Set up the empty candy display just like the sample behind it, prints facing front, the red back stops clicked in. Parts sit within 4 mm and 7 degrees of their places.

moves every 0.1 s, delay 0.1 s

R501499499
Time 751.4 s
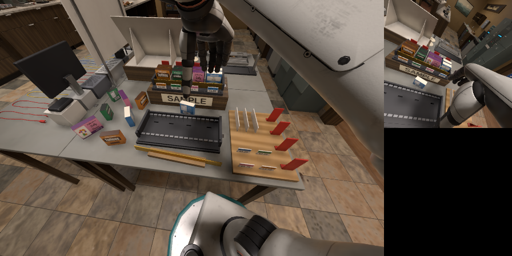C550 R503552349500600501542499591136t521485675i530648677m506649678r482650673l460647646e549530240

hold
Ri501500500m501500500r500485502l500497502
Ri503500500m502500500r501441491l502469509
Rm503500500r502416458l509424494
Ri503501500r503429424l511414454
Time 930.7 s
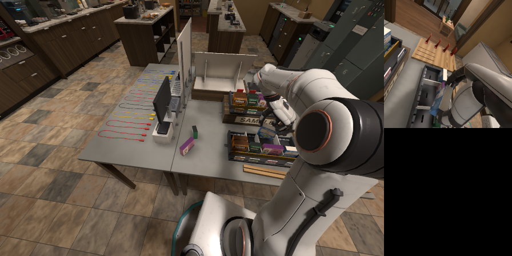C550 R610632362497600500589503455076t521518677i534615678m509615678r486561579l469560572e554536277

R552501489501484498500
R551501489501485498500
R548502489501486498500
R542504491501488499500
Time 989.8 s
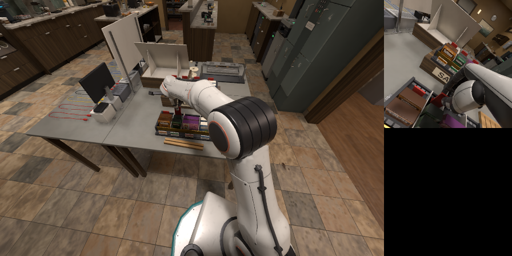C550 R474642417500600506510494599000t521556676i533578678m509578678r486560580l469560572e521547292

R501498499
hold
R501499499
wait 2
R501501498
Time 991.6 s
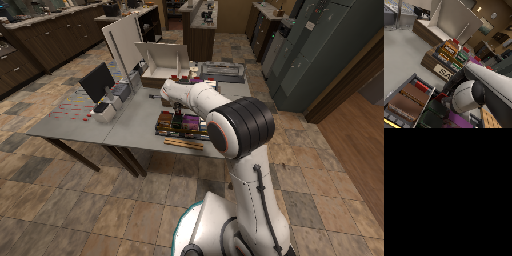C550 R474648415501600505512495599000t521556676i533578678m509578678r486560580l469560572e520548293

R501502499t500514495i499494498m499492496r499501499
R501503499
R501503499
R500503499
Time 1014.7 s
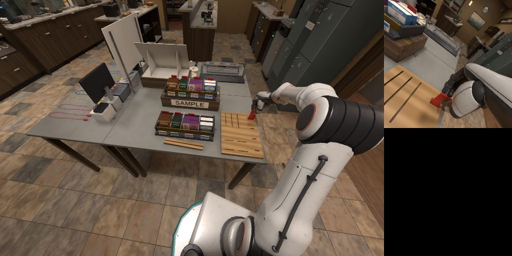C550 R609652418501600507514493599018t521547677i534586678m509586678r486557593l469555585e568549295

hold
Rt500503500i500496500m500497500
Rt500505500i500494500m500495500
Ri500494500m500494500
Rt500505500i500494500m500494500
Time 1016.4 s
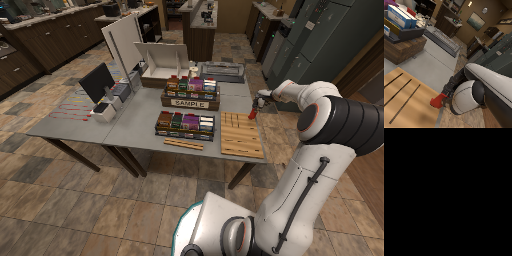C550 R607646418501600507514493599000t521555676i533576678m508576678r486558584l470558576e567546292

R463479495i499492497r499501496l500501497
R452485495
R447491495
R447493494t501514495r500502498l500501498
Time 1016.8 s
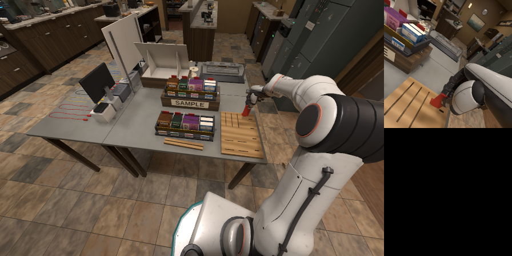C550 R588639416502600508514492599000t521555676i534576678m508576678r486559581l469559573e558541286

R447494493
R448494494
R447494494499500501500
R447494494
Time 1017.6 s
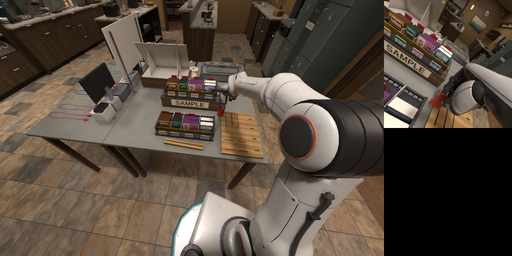C550 R542636412501600507514493599000t521555676i534576678m508576678r486561579l469560572e544536278

R454504494
R462510495
R475514496
R488514498
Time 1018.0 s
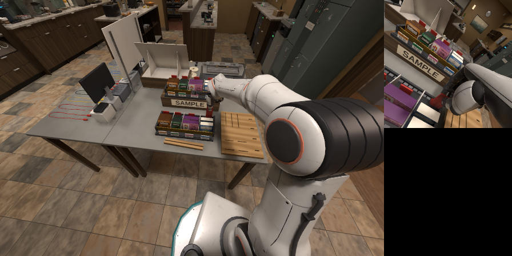C550 R525639410502600506514493599000t521555676i534576678m508576678r486561579l469560572e540537279

R497509498
hold
hold
hold
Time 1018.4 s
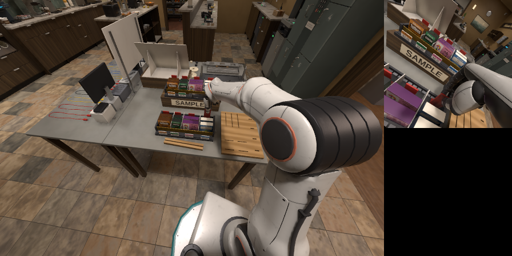C550 R524642410501600506514494599000t521555676i534576678m508576678r486561579l469560572e539537280

R500499499
R500500498
R500501497
R500502497501501500500
R500503497
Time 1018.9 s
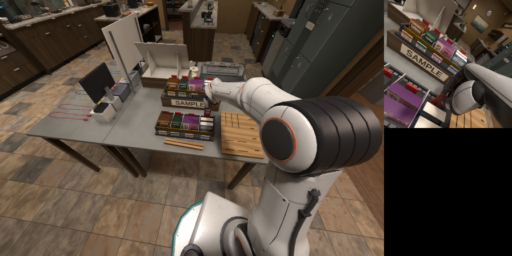C550 R524643410501600506514494599000t521555676i534576678m508576678r486561579l469560572e539537280

R500503497
R500503497500501500500
R500503496
R500503496
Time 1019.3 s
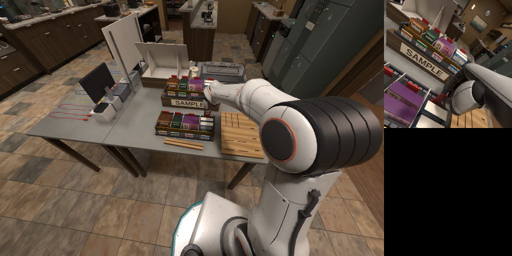C550 R524645409502600507516493598000t521555676i534576678m508576678r486561579l469560572e539537280

R501503497
R501503498
R501503498
R500503498
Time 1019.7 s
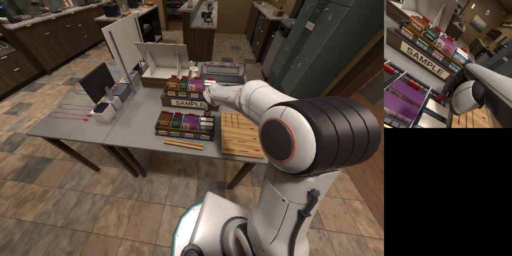C550 R524647408502600507516493598000t521555676i534576678m508576678r486561579l469560572e539537280

R500504498
R500504499
R501503499
R501502499
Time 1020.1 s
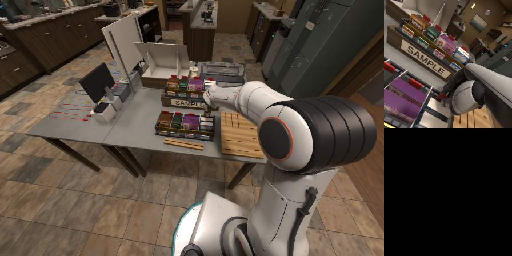C550 R524649408501600507516493598000t521555676i534576678m508576678r486561579l469560572e539538281

R501503499
R500503499
R500503498
R501503498
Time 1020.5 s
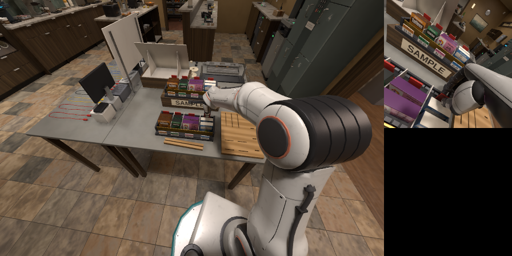C550 R524650408501600507516493598000t521555676i534576678m508576678r486561579l469560572e539538282

R501502499
hold
hold
hold
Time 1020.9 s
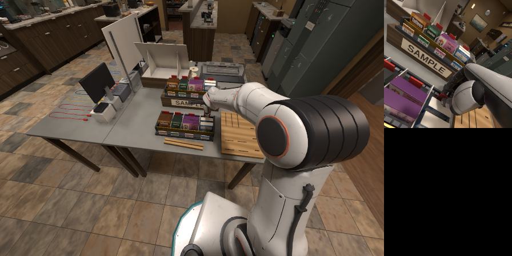C550 R524651408501600507516493598000t521555676i534576678m508576678r486561579l469560572e539538282

R501499499
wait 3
Rt500509498i499495499m500496498
Rt500501500i500499500m500499500
Rt500499500i500501500m500501500
Rt500499500i500502500m500502500
Rt500499499i500503499m500502499
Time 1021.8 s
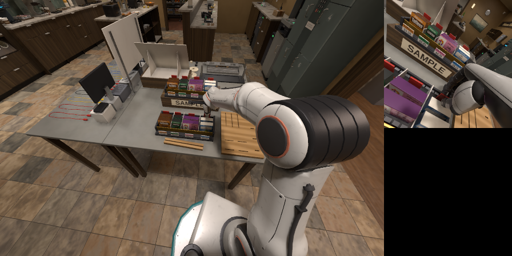C550 R524651408501600507516493598003t521553677i534577678m508577678r486561579l469560572e539538282

Rt500498500i500503500m500503500
R500499499t500495500i500506500m500505500r500499502l501498503
Rt500496500r500499505l500498505
Rt500499500r500496507l501497508
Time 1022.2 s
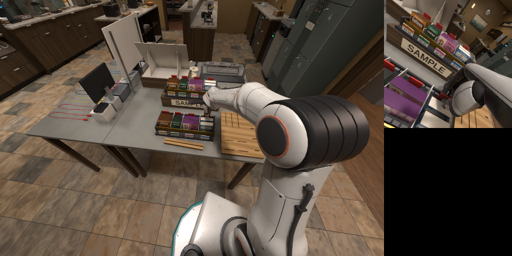C550 R524651408502600507516493598011t521550676i534582678m508582678r486560581l469559573e539538282

Rr500498508l500499505
Rr500500506l500500504
Rr500500506l500500502
Rr500500503l501500502
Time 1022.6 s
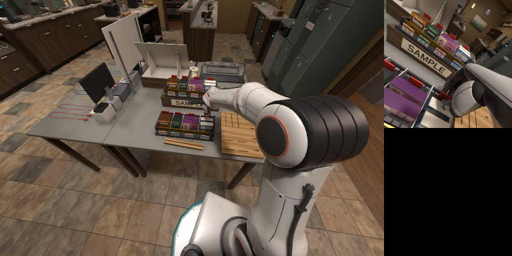C550 R524651408502600507516493598013t521550676i534584678m509583678r486558590l469557580e539538282

Rr500500503l501500502
Rr500500502l501500502
R501497499
R501491498l500499501
R502487500l500499501
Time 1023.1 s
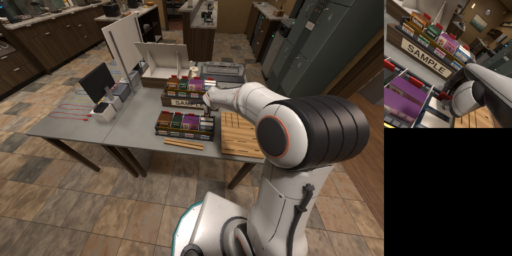C550 R524650408502600507516493598012t521550676i534584678m509583678r486557594l470557583e539538281

R503487506498500501500
R505491511496499501500
R505497511495498501500l501500501
R504502508496498501500
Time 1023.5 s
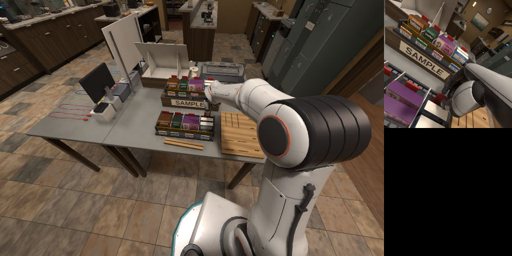C550 R525646411501600503515497599012t521550676i534584678m509583678r486557594l469556584e539539285

R503504504
R502506500i499500500m501501500
R501508498
R501510497m501502501
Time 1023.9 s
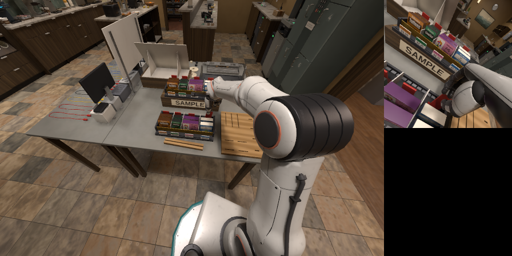C550 R526647414500600501514499599012t521550676i534584678m509582677r486557594l470556585e539540287

R501512496m500503501
R501513496m500504502
Ri500499499
Rm500505503
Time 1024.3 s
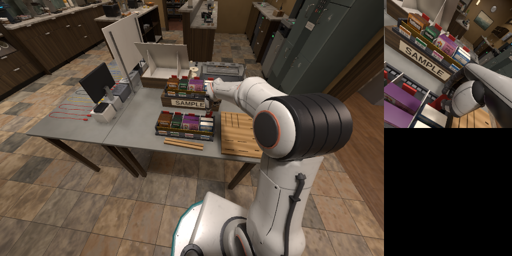C550 R525648415500600502513498599012t521550676i534585678m509582676r486557594l470556585e539540287

hold
Ri499497500m500505504
Rm500504503
hold
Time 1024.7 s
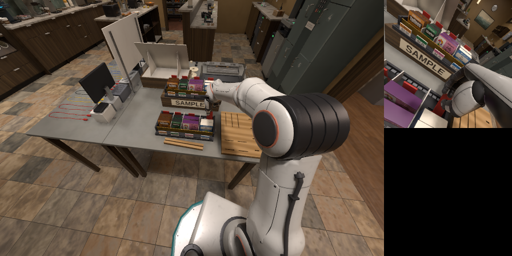C550 R526650413500600501514499599015t521550676i534586679m509585679r486557594l470556585e539541287

R501497497i499495499
R501492497
R501488498i499494498m501502500
R500486499m501501500
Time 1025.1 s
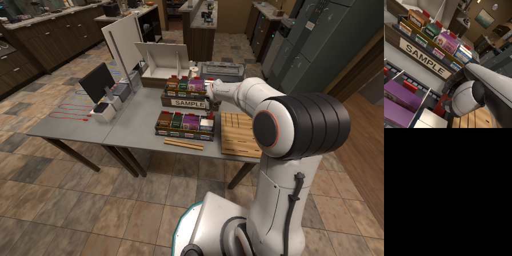C550 R526648413500600500514500599013t521550676i533582678m509586680r486557594l470556585e539540286

R500490499i500501500m500498498
Ri501503501m499497499
hold
hold
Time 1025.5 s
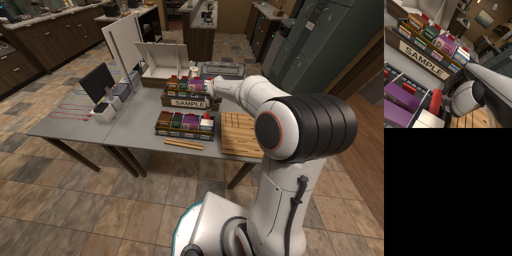C550 R526645413500600500514500599012t521550676i534582678m509584678r486557594l470556585e540540286

Ri500501500
R501501499
R501504499
R501506499
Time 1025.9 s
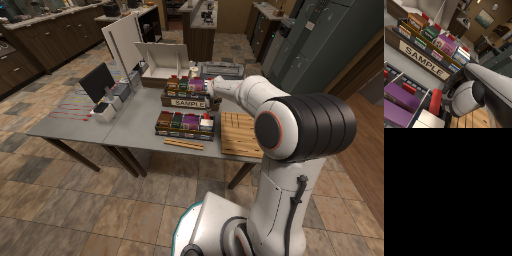C550 R526646413500600500514500599013t521550676i534584678m509584678r486557594l470556585e540540286

R500507499
R500507499
R500507498
R501507498
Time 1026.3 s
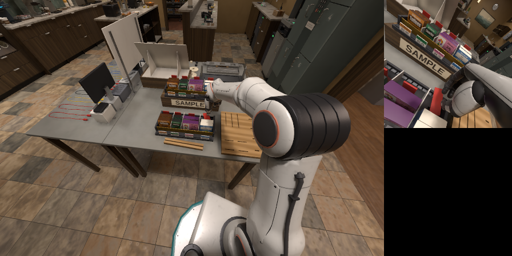C550 R526650413500600500514500599013t521550676i534584678m509584678r486557594l470556585e539541287

R501506498
R500503499
R500500499
hold
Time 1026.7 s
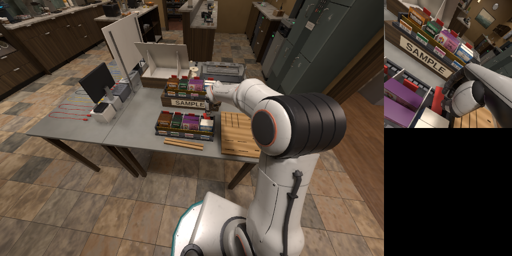C550 R526652413500600500514500599013t521550676i534584678m509584678r486557594l470556585e539541288

hold
R501493499
R501487499
R500485499
R500488498
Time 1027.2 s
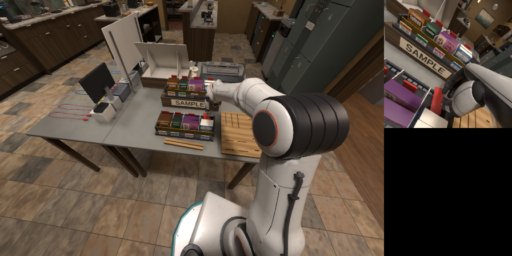C550 R526649413500600501514499599013t521550676i534584678m509584678r486557594l470556585e539540287

R500493499
hold
hold
hold
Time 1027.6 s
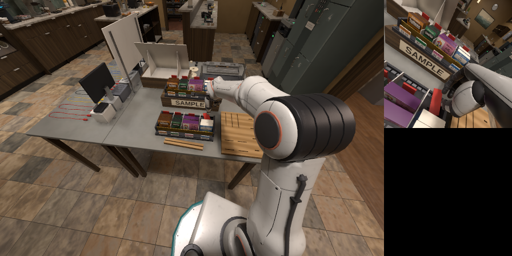C550 R526647413500600500514500599013t521550676i534584678m509584678r486557594l470556585e539540286

R501499499
R501500500
R501503500
R500506500
R500507499
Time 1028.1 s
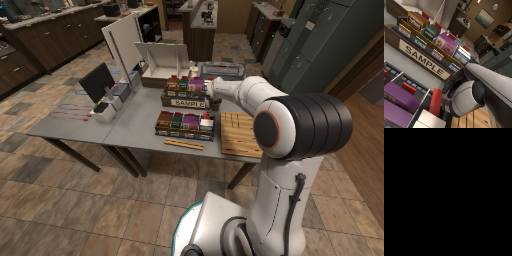C550 R526648414500600500514500599013t521550676i534584678m509584678r486557594l470556585e539540287

R500507498
R501506498
R501506499
hold
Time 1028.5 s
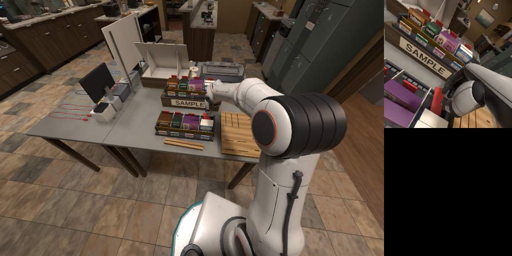C550 R526652414500600500514500599013t521550676i534584678m509584678r486557594l470556585e539541288

hold
hold
hold
R500493498
R500488498
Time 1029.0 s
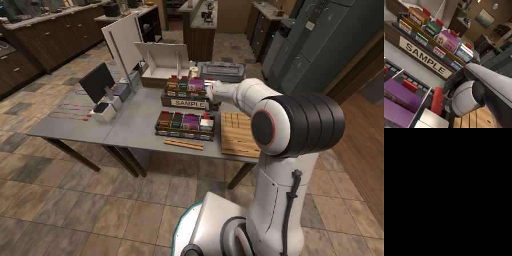C550 R526652413500600500514500599013t521550676i534584678m509584678r486557594l470556585e539541288

R500485499
R501488499
R501492499
hold
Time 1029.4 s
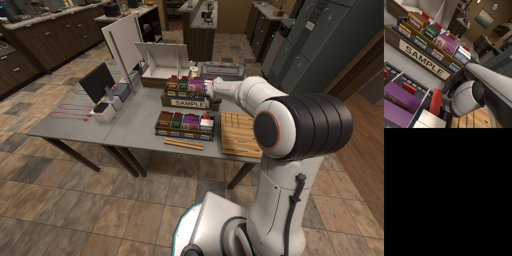C550 R526647413500600500514500599013t521550676i534584678m509584678r486557594l470556585e540540286

hold
hold
R500500497
R500501495
R500504496
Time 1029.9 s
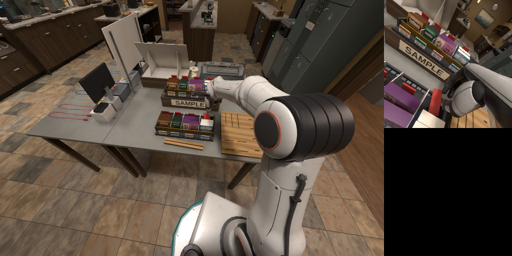C550 R526647413500600500514500599013t521550676i534584678m509584678r486557594l470556585e540540286

R500505498
R500507499
R501507499
R501507498
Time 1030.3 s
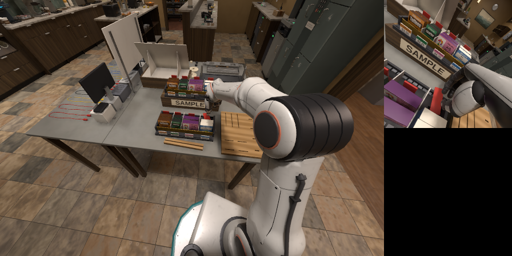C550 R526649413500600500514500599013t521550676i534584678m509584678r486557594l470556585e539540287

R501506498
R500503499
hold
hold
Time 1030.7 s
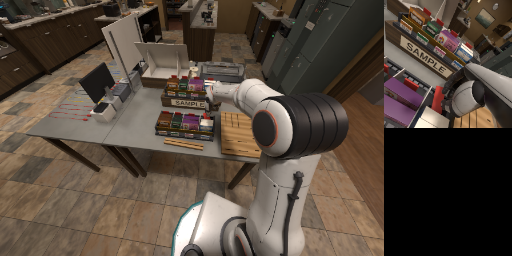C550 R526652412500600500514500599013t521550676i534584678m509584678r486557594l470556585e539541288

hold
R501492499
R501485499
R500483499
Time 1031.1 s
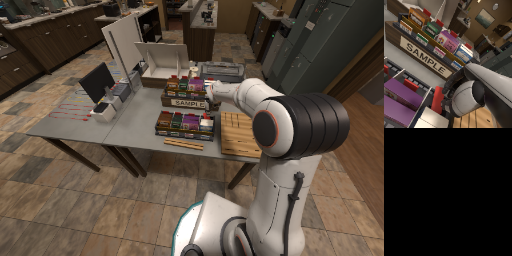C550 R526649413500600500514500599013t521550676i534584678m509584678r486557594l470556585e539540286

R500487498
R500492499
hold
hold
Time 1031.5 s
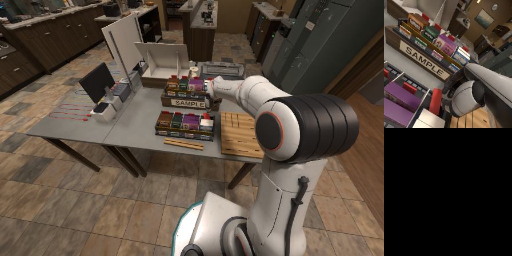C550 R526646413500600500514500599013t521550676i534584678m509584678r486557594l470556585e540540285

hold
R501501500
R501504500
R501506500
